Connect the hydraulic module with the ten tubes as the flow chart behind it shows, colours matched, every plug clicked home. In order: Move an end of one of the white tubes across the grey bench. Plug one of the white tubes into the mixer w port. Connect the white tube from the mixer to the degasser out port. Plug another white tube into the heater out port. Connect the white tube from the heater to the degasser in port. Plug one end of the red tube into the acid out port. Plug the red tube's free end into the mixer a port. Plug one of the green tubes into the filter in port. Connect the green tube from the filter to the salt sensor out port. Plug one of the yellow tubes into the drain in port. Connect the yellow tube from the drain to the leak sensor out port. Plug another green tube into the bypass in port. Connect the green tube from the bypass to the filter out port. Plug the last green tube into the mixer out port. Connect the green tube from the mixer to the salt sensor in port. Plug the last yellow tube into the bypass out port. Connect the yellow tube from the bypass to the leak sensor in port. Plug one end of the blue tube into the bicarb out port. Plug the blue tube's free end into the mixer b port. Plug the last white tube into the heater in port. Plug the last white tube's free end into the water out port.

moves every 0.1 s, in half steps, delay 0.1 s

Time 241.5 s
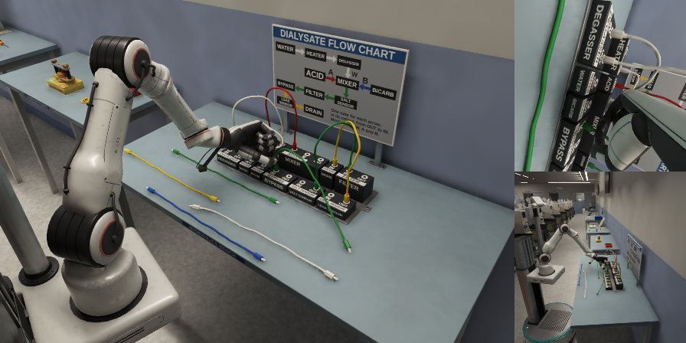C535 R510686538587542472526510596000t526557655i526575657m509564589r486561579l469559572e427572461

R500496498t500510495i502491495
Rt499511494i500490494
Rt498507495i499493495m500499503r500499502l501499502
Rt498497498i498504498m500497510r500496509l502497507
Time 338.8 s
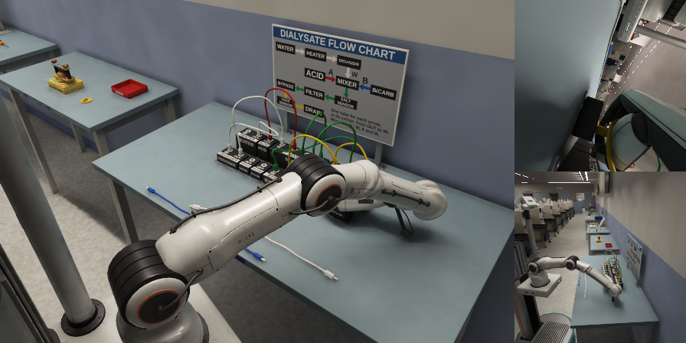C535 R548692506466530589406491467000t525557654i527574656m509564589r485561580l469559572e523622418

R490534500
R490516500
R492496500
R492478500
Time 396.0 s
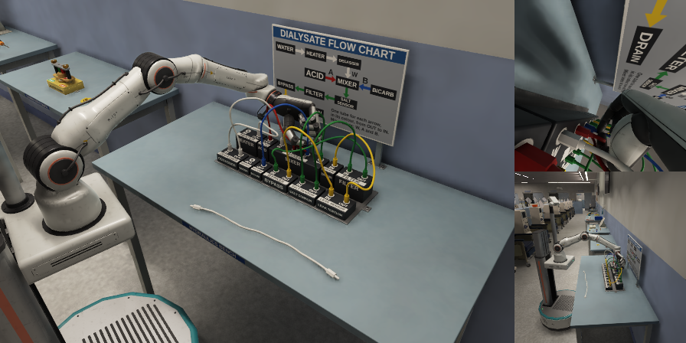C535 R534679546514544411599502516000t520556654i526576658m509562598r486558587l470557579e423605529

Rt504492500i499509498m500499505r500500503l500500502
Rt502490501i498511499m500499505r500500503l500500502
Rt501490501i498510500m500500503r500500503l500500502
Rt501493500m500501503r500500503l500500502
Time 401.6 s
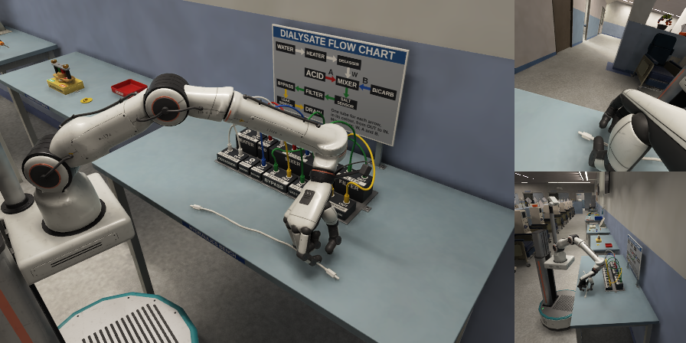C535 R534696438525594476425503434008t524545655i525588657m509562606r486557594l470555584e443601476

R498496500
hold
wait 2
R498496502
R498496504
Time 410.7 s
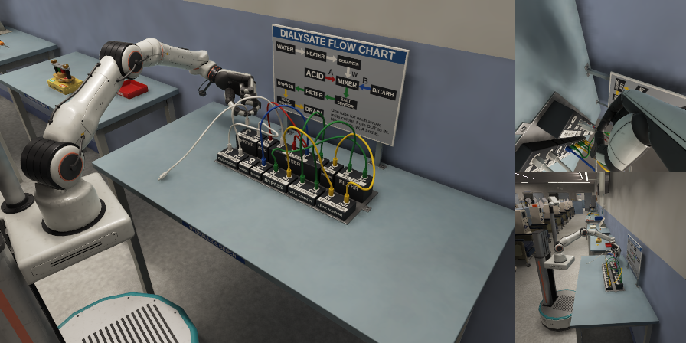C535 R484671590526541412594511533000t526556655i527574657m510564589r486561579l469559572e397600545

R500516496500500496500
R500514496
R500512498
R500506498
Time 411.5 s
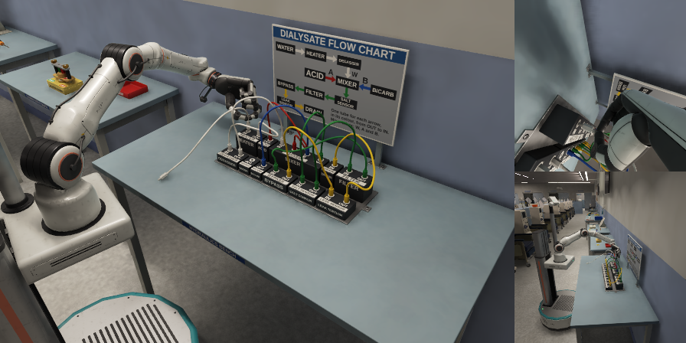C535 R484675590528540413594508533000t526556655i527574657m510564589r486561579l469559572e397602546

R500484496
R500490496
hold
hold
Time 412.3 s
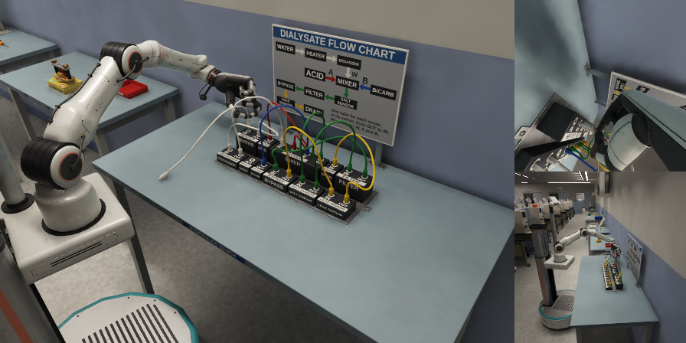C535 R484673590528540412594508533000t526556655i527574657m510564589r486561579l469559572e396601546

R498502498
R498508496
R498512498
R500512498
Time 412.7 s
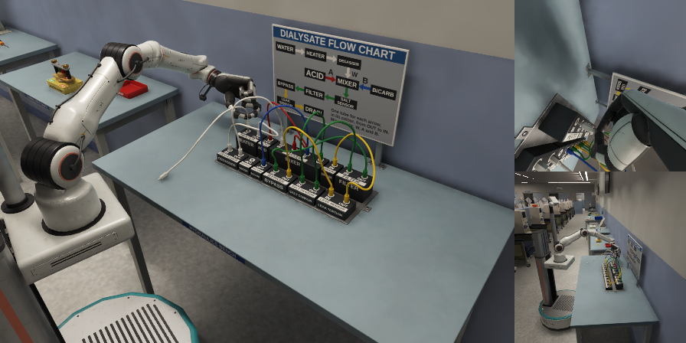C535 R484674590527540412594509533000t526556655i527574657m510564589r486561579l469559572e396601546

R500506498
hold
hold
R500506496
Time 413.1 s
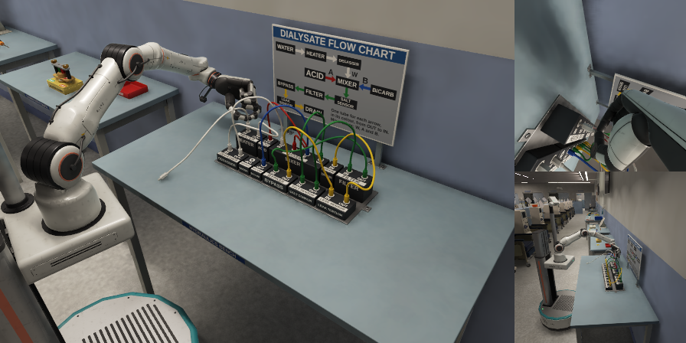C535 R484675590527540412594509533000t526556655i527574657m510564589r486561579l469559572e397602547

R500512496
R498516496
R498518496
R498520494
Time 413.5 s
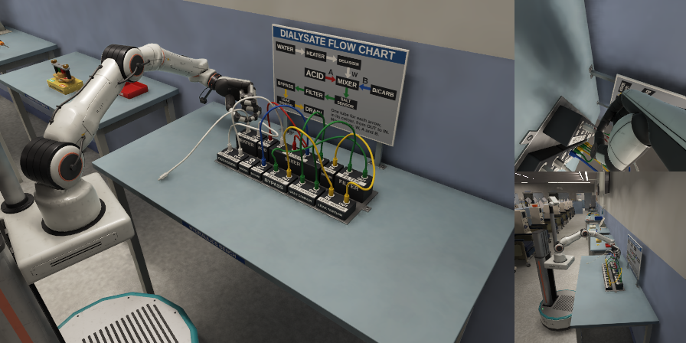C535 R484677590527540413594509533000t526556655i527574657m510564589r486561579l469559572e397603547

R498524494
R498526494
R498530492
R498530492
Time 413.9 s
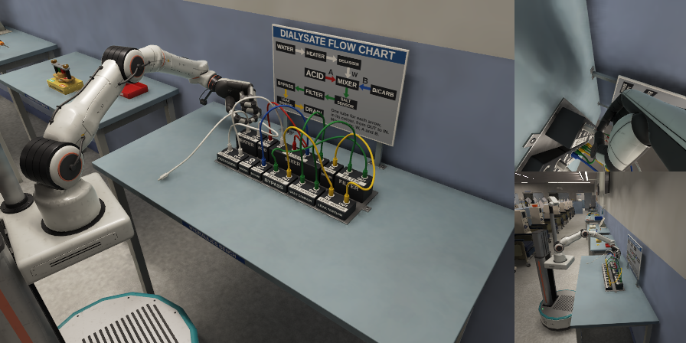C535 R484679590528540413594508534000t526556655i527574656m510564589r486561579l469559572e397604547

R498534492
hold
hold
R500508494
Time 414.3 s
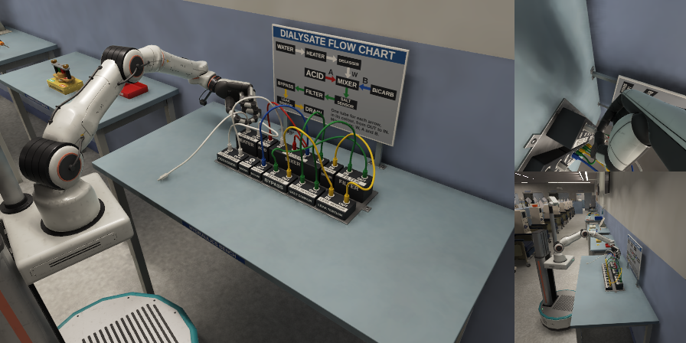C535 R484679590528541413594508534000t526556655i527574656m510564589r486561579l469559572e397604547

R500486494
R500486494
R500492494
Rt501516492i503486492
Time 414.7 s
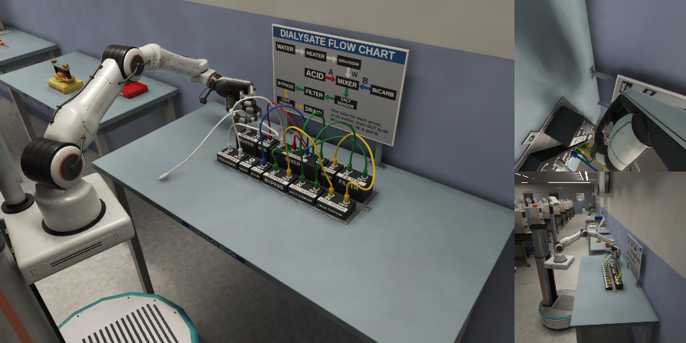C535 R484678590527540413594509533000t526556655i527574657m510564589r486561579l469559572e397603547

Rt500511494i502490494m500500499r500501498l500501499
Ri502491495r500501499
Rt499506495i501495496m500499502r500499502l501499502
Rt498497498i499506499m499498510r500496509l502496507
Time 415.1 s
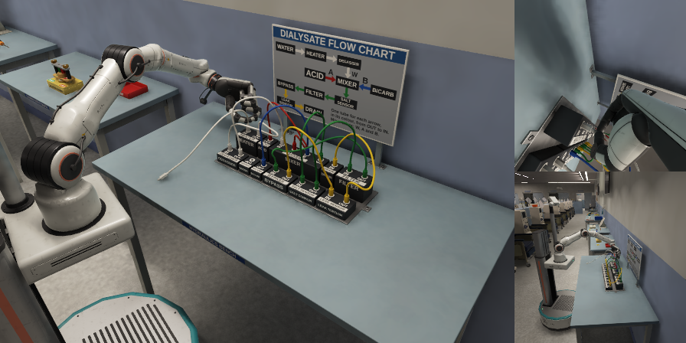C535 R484677590527540412594509533000t526556656i527574657m510564588r486562578l468560571e397603547

Rt498490499i498513500m499499510r500498509l501497508
Rt498490500i498514500m499499513r500497511l501498510
Rt499491500r500499507
Rt500497500i500503500m500499505r500498505l501499504
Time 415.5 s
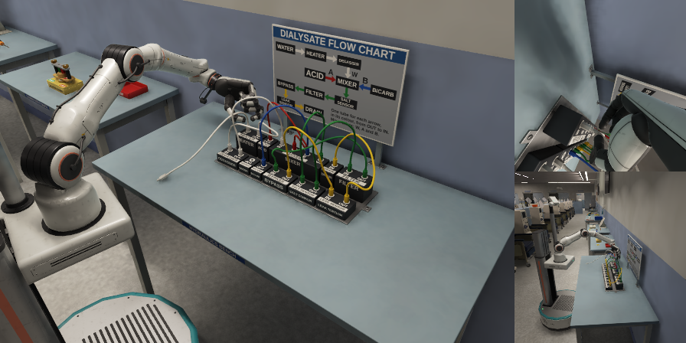C535 R484677590527540412594509533007t524546654i525587656m509562602r486558590l470556582e397603547

Rm500500502r500500502l500500502
Ri500499500l500500501
hold
hold
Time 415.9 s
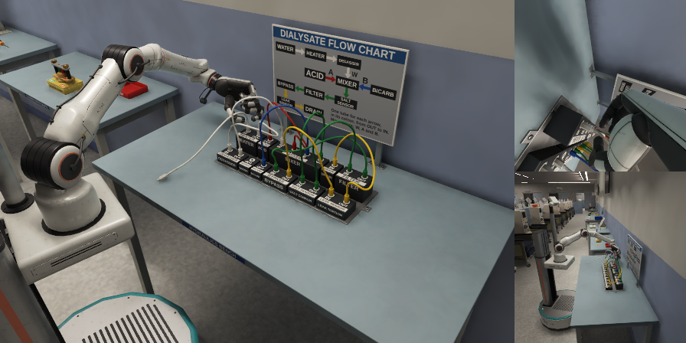C535 R484677590527540412594509533009t524544654i525589656m509562605r486557594l469556585e397603547

hold
R496494510
R489490524
R485484542
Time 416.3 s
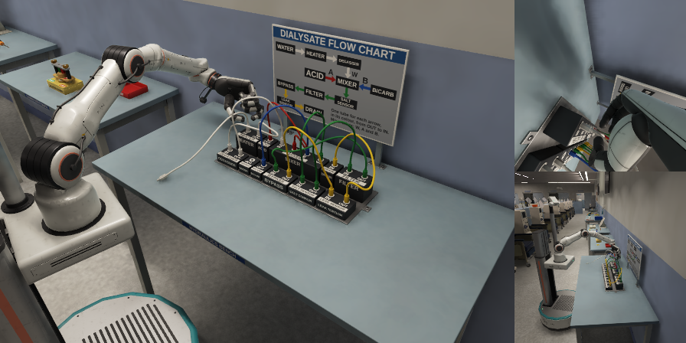C535 R484676592527540412594509533009t524545654i525589656m509562605r486557594l470556585e397604547

R481478548
R469478519502496502500
R454484483502490506500
R422480482506486510500
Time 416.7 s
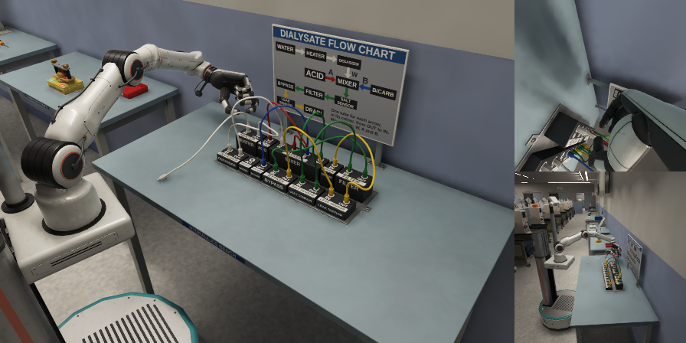C535 R478673598529541413593510535009t524545654i525589656m509562605r486557594l470556585e394608550

R392480505508484514500
R373480525508482516500
R373482529508482518500
R375484529510482518500
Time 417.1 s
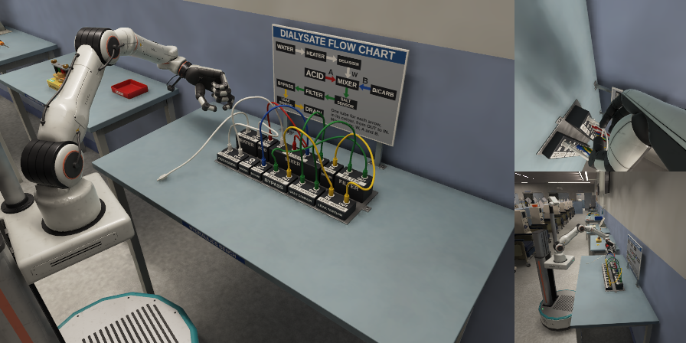C535 R455670601536547420586517548009t524545654i525589656m509562605r486557594l470556585e383589544

R375484529510484518500
R373484531510484518500
R375486531510482518500
R373486533510482518500
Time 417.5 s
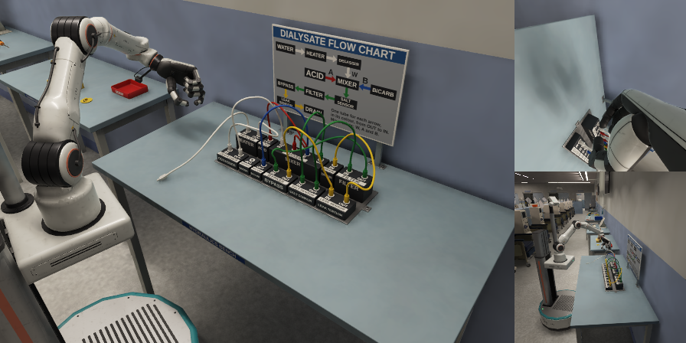C535 R428667609540557428575524561009t524545654i525589656m509562605r486557594l470556585e371579538

R375486533510482518500
R375486533510482518500
R377486531510484518500
R375486533510482518500
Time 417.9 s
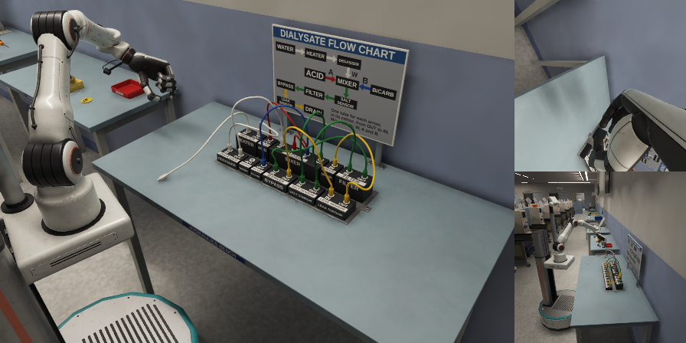C535 R401665617543566439562528573009t524545654i525589656m509562605r486557594l470556585e362574534

R377486533510482518500
R375486533510482518500
R379486531509482520500
R397490525510484518500
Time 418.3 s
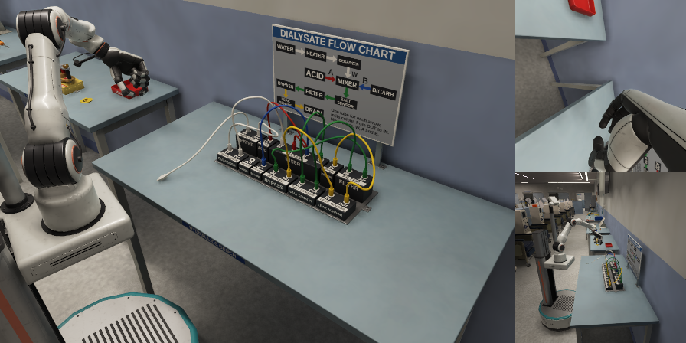C535 R374663625542575449547530583009t524545654i525589656m509562605r486557594l470556585e353573531

R423490520508488514500
R458494511506492510500
R486498504
hold
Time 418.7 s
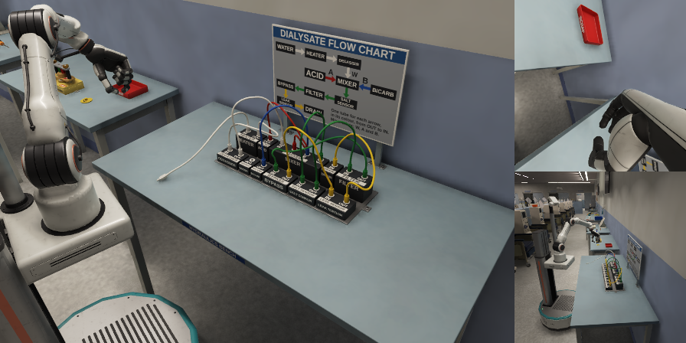C535 R360662629540580456538529588009t524545654i525589656m509562605r486557594l470556585e349572529

hold
hold
B501498500
B502493500
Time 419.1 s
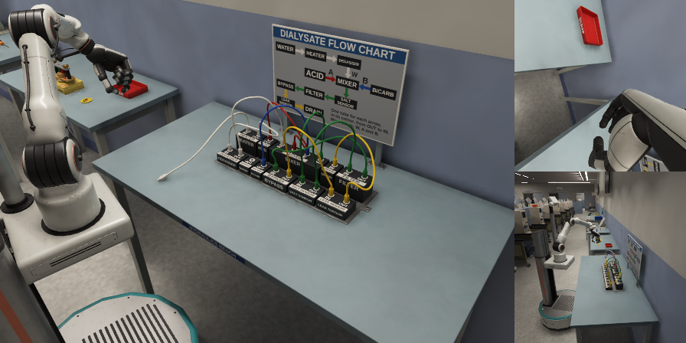C535 R360662629540581456538529588009t524545654i525589656m509562605r486557594l470556585e350572529

B503486500
B504479500
R502498496500500500500 B505473499
B506468499
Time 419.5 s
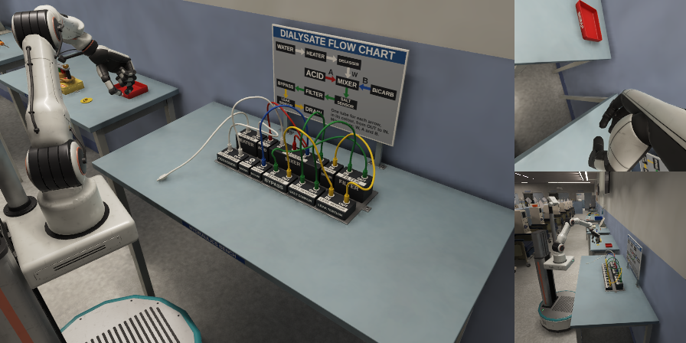C535 R365662624540581456538529588009t524545654i525589656m509562605r486557594l470556585e354572525

B507463500
R500498498 B509457500
B510452499
B510447499
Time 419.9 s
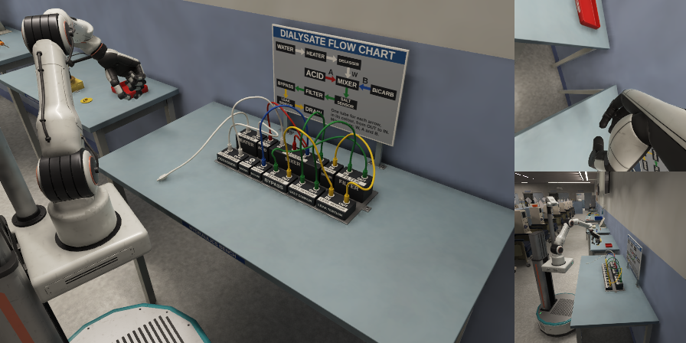C535 R378662612540580456538529588009t524545654i525589656m509562605r486557594l470556585e365572515

B511444499
B512439499
B513436499
B513433499
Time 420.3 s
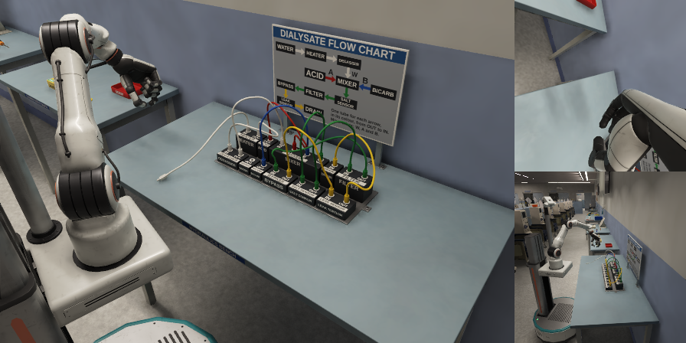C535 R397662595540580456538529588009t524545654i525589656m509562605r486557594l470556585e384572498

B514433499
B514431499
B514430499
B514428498
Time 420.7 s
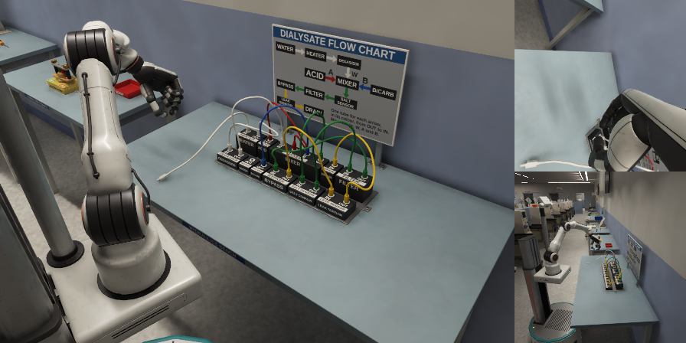C535 R420662574539580456538529588009t524545654i525589656m509562605r486557594l470556585e406572477

B514428498
B514429499
B514430499
B514431499
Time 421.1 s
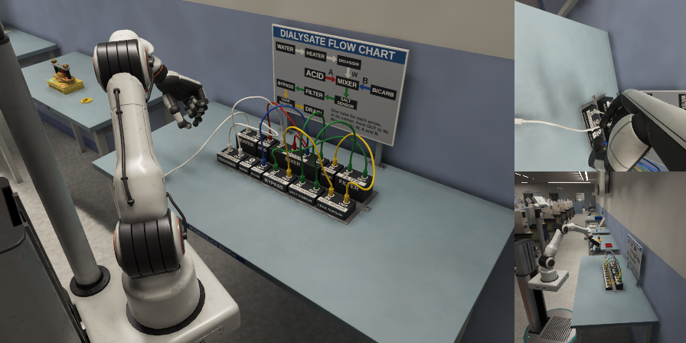C535 R444662552539581456539529587009t524545654i525589656m509562605r486557594l470556585e429572455

B513434499
B513437499
B512440499
B511444499
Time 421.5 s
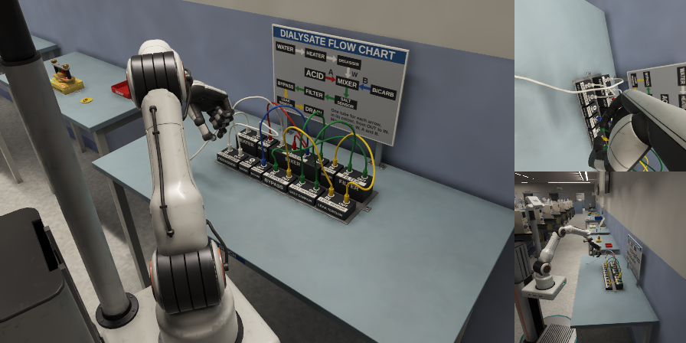C535 R466662531539581456539529587009t524545654i525589656m509562605r486557594l470556585e451572434

B510448499
B509453499
B509458500
B508463500
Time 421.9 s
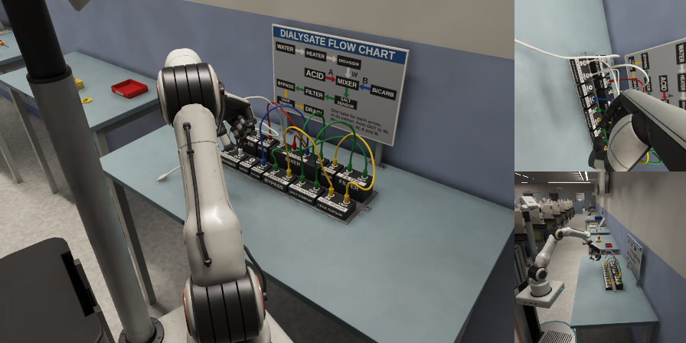C535 R482662515539581455539529587009t524545654i525589656m509562605r486557594l470556585e468572418

B506468499
B505473499
B504480500
B503486500
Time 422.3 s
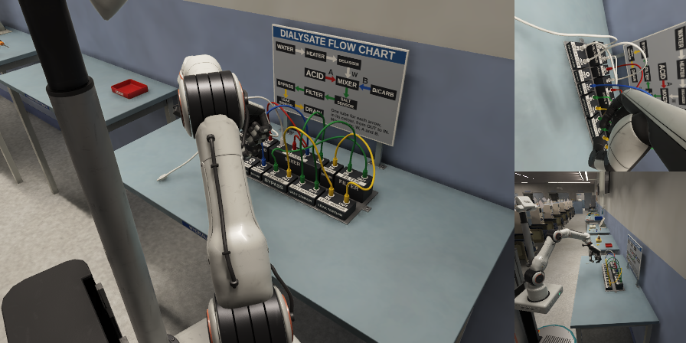C535 R492662506539581455539529587009t524545654i525589656m509562605r486557594l470556585e479572408

B502492500
hold
hold
hold
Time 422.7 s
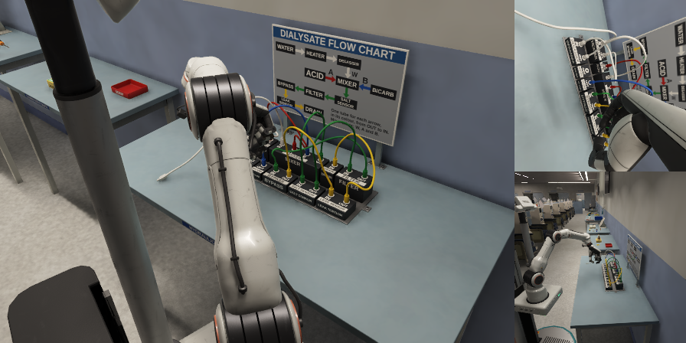C535 R494662504539581455539529587009t524545654i525589656m509562605r486557594l470556585e482572405

hold
hold
R500502498
R500514498e500518502
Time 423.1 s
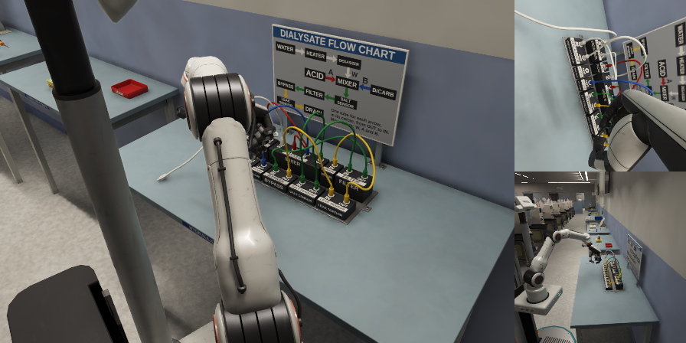C535 R494662504539581455539529587009t524545654i525589656m509562605r486557594l470556585e482572405

R500530498e500536502
R500544496e500546502
R500550498e498546504
R500548498e498544504
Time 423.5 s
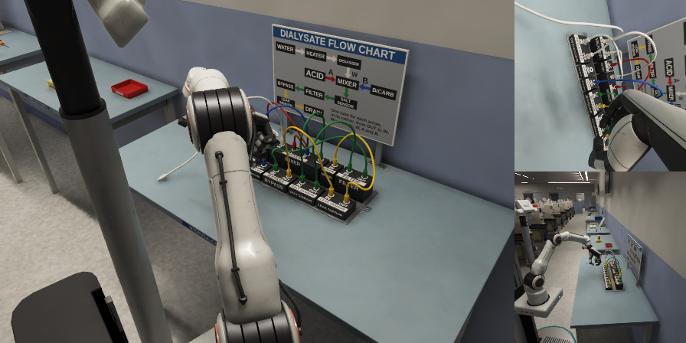C535 R494670504539581455539529587009t524545654i525589656m509562605r486557594l470556585e482578405

R502542498e500542502
R502534498e500540500
R500524498e500538498
Re500524500
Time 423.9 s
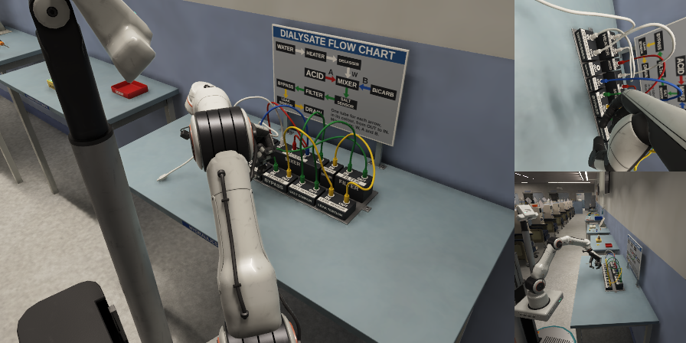C535 R494679504539581455539529587009t524545654i525589656m509562605r486557594l470556585e482587405

hold
hold
hold
hold
